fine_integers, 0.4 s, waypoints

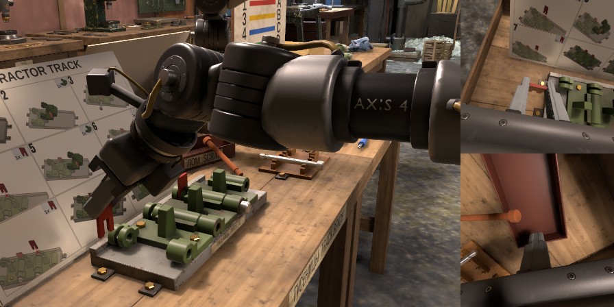R 524 -474 73, 0 1 -100, 69 -72 0, 0. L 607 93 135, 61 -27 -74, -40 -92 0, 25. Base. Camera 427 618 380, 5 -94 -33, -100 -5 0
52361,-47437,7266,-29084,-11729,-14,0,60749,9271,13468,27420,-5725,10513,2505,0,0,0

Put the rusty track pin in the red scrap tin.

51428,-44860,8317,-31713,-5120,-709,3000,60739,9285,13478,27422,-5732,10510,1010,24,-1,-5
